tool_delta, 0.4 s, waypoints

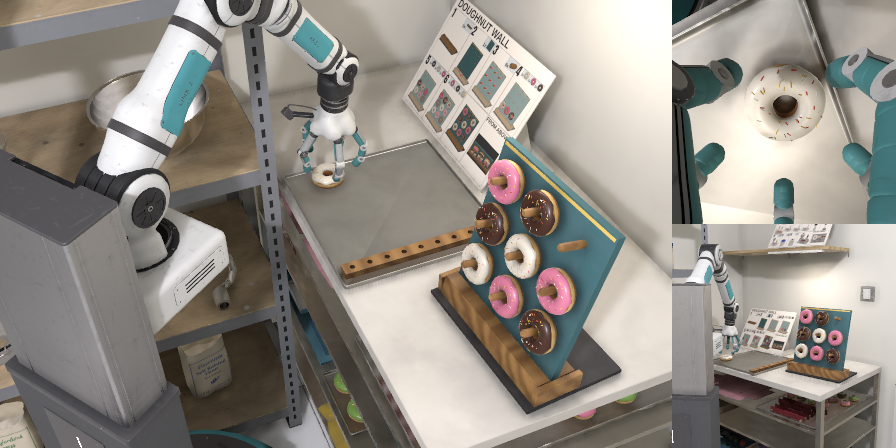R -48 1076 1448, -9 99 8, 84 4 55, 99, tips 0 -58 147, 55 -18 147, 34 46 147, -34 46 147, -55 -18 146. Base. Camera 1146, -2 66 75, 100 3 0

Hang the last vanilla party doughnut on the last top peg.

R502500539500500500484t500509500i492503500m495493500r505493500l508503500 B500500500
